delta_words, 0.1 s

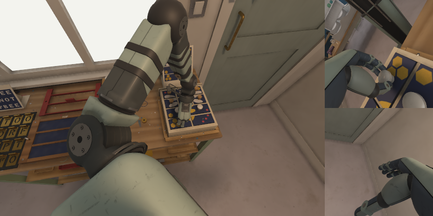R 518 354 -71, 0 100 0, 73 0 69, 81, tips 13 -10 103, 18 89 104, 3 90 105, -11 90 102. L 89 609 303, 2 100 1, 11 -1 99, 21, tips 13 -23 104, 20 -56 105, 5 -57 105, -9 -36 47. Base. Head 47 58. Camera 713, 0 85 52, 100 0 0

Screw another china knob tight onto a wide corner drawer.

R right 0 tipaway 0 L right 2 down 1 cw 26 tipleft 1 close 15t501482494i499509497m500508497r500500500 B500500500 E500500
